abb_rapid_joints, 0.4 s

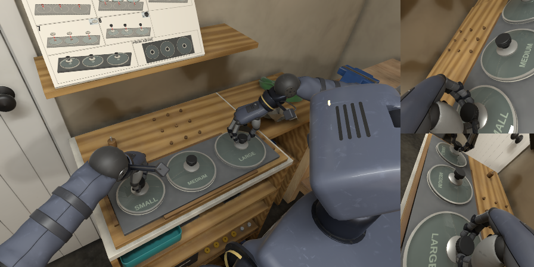R joints 98 67 -87 124 101 -60 -5, 433 -177 85, 0 -1 -100, 48 88 -1, 26, tips 14 26 124, 24 67 125, 7 68 125, -10 41 59, -21 40 53. L joints 93 69 -82 130 82 -65 28, 442 193 84, -1 1 -100, -81 59 1, 26, tips 16 -26 124, 23 -67 125, 6 -68 125, -10 -40 60, -21 -40 54. Torso joints 524. Base. Camera 11 306 671, 59 -43 -68, -54 -84 5
T_ROB_R: MoveAbsJ [97.7,67.5,-87.5,124.2,100.6,-59.8,-4.8], vmax, fine, tool0;
T_ROB_R: g_MoveTo 26.2;
T_ROB_R: Set_thumb [14.3,26.5,124.0];
T_ROB_R: Set_index [24.1,67.2,125.1];
T_ROB_R: Set_middle [6.6,68.2,124.9];
T_ROB_R: Set_ring [-9.9,41.2,58.6];
T_ROB_R: Set_little [-21.3,39.8,53.4];
T_ROB_L: MoveAbsJ [93.2,69.0,-81.6,130.3,81.6,-65.3,28.2], vmax, fine, tool0;
T_ROB_L: g_MoveTo 26.0;
T_ROB_L: Set_thumb [16.3,-26.5,123.9];
T_ROB_L: Set_index [23.3,-67.1,125.3];
T_ROB_L: Set_middle [6.5,-67.8,124.9];
T_ROB_L: Set_ring [-9.8,-40.1,59.7];
T_ROB_L: Set_little [-21.1,-39.9,54.0];
Set_torso [524.3];
Set_base [0.0,0.0,0.0];

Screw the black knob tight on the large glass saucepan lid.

T_ROB_R: MoveAbsJ [101.8,65.2,-89.9,135.7,72.5,-70.1,53.0], vmax, fine, tool0;
T_ROB_R: g_MoveTo 11.3;
T_ROB_R: Set_thumb [15.9,37.3,121.4];
T_ROB_R: Set_index [23.1,61.5,123.7];
T_ROB_R: Set_middle [6.4,62.6,123.0];
T_ROB_R: Set_ring [-9.9,41.7,56.6];
T_ROB_R: Set_little [-21.2,40.6,52.1];
T_ROB_L: MoveAbsJ [90.5,66.2,-80.1,115.7,111.6,-66.2,-28.3], vmax, fine, tool0;
T_ROB_L: g_MoveTo 11.4;
T_ROB_L: Set_thumb [14.4,-36.6,122.1];
T_ROB_L: Set_index [22.8,-62.2,124.5];
T_ROB_L: Set_middle [6.4,-62.0,123.0];
T_ROB_L: Set_ring [-9.8,-41.1,57.6];
T_ROB_L: Set_little [-21.2,-41.0,51.4];
Set_torso [522.7];
Set_base [-0.1,0.0,0.0];
